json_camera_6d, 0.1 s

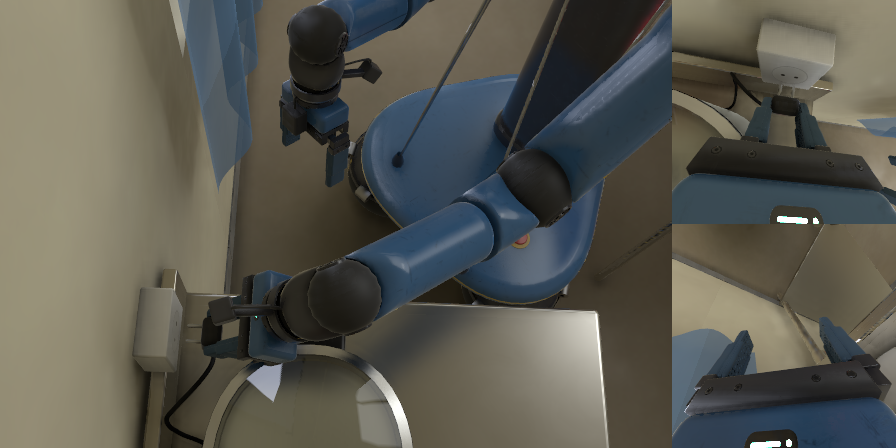R -35 -101 1260, -5 64 77, 63 62 -47, 94. L -139 131 1018, -66 25 70, 3 -93 37, 35. Camera 1166, 4 -37 -93
{"right": {"position": [-0.035, -0.101, 1.260], "rotation": [0.773, -0.464, 0.433, 0.632, 0.617, -0.468], "gripper": 0.094}, "left": {"position": [-0.139, 0.131, 1.018], "rotation": [-0.748, -0.267, -0.608, 0.033, -0.930, 0.367], "gripper": 0.035}}

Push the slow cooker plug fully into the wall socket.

{"right": {"position": [-0.035, -0.101, 1.260], "rotation": [0.773, -0.464, 0.433, 0.632, 0.617, -0.468], "gripper": 0.094}, "left": {"position": [-0.140, 0.130, 1.017], "rotation": [-0.753, -0.266, -0.601, 0.033, -0.929, 0.370], "gripper": 0.000}}
